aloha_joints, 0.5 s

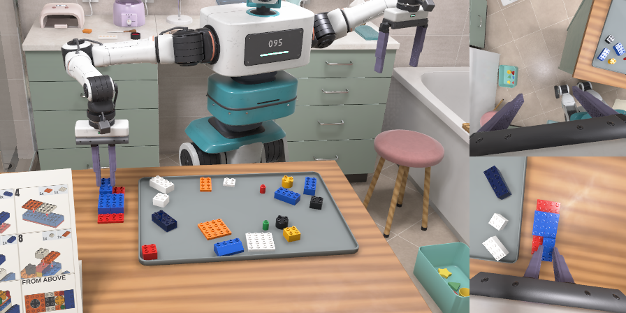R joints 103 116 -99 113 -94 94 19, 235 -562 49, 0 0 -100, -36 -93 0, 25. L joints 139 58 -104 107 -58 109 -129, 364 288 297, 0 0 -100, 0 -100 0, 128. Torso joints 343. Base. Camera 1511 -936 838, -75 45 -48, 49 87 5
[2.418, 1.016, -1.819, 1.859, -1.004, 1.899, -2.258, 1.00, 1.790, 2.021, -1.734, 1.972, -1.646, 1.639, 0.325, 0.19, 0.343, 0.000, 0.000, 0.000]

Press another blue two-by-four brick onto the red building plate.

[2.418, 1.012, -1.819, 1.858, -1.004, 1.899, -2.257, 1.00, 1.777, 2.019, -1.763, 1.965, -1.656, 1.600, 0.323, 0.00, 0.343, 0.000, 0.000, 0.000]
